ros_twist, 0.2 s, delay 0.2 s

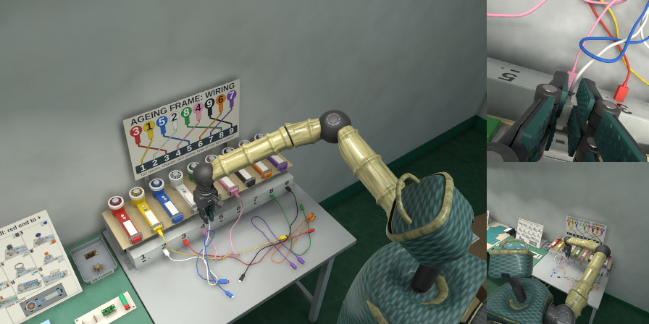R 827 -10 144, 1 0 -100, 20 98 0, 12. Camera -10 711 1464, 49 -54 -68, -73 -69 2

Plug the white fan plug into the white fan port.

twist: {linear: {x: 0.030, y: 0.011, z: -0.003}, angular: {x: -0.02, y: -0.06, z: 0.00}}
gripper: {position: 0.000}
